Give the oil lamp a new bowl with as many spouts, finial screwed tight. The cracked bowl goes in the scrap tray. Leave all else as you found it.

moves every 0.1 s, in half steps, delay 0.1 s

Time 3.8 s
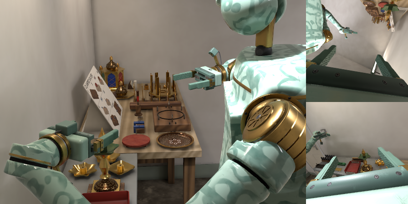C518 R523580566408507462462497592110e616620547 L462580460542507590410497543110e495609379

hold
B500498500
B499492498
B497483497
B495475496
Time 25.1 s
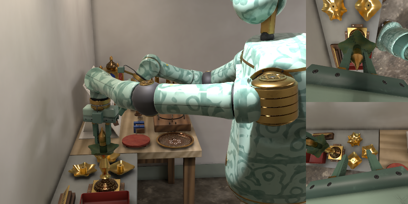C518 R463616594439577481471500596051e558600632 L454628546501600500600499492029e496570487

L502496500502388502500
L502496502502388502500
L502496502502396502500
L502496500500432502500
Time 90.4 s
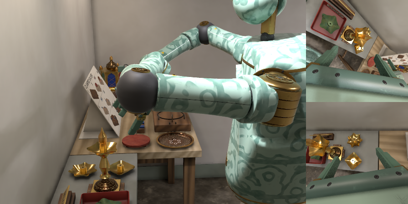C518 R463616593439577481471500596100e555549640 L476600528458584535469451581100e490550437

done
